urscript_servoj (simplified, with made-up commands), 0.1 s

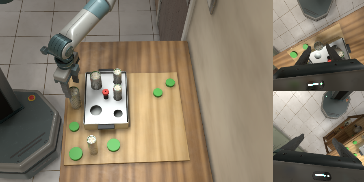R joints 111 58 -88 129 -69 98 -108, 441 -281 321, 0 0 -100, 0 100 0, 128. L joints 97 53 -101 131 -91 83 -72, 464 241 161, 1 0 -100, -50 86 0, 68. Torso joints 738. Base. Camera 1124 -74 1252, -37 39 -85, 68 73 4
right: servoj([1.9329, 1.0181, -1.5432, 2.2503, -1.2104, 1.7082, -1.8814])
right: rq_move(0)
left: servoj([1.6955, 0.9175, -1.7661, 2.2789, -1.5880, 1.4493, -1.2569])
left: rq_move(120)
set_torso([0.738])
set_base([0.000, 0.000, 0.0000])

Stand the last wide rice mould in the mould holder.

left: servoj([1.6299, 0.9137, -1.7924, 2.2697, -1.6696, 1.4146, -1.2522])
